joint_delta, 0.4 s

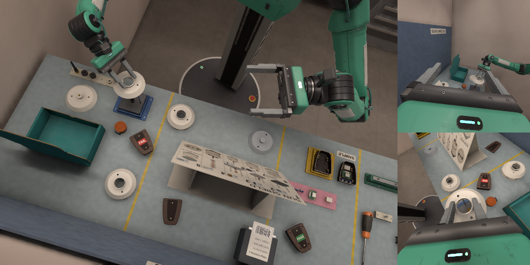R joints 36 47 -36 102 -89 75 -50, 577 -202 194, 7 69 -72, 99 -11 -1, 41. L joints 25 42 -2 131 -94 53 -16, 528 183 476, 54 -84 -7, -84 -54 -7, 110. Torso joints 777. Base. Camera 883 186 1030, -32 -9 -94, -54 84 11

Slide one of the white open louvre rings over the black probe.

R503492496484495498490490 L500500500500501500500500 B500500500
